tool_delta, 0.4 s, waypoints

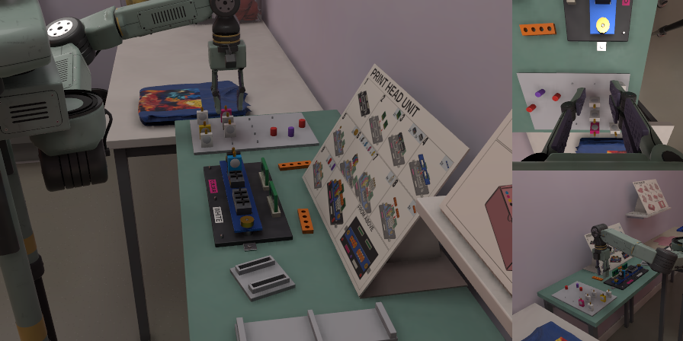R -73 515 1318, 0 100 0, -99 0 -15, 40. Base. Camera 644, -1 47 88, 100 1 0

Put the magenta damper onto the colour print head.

R347492519500499500500 B500500500
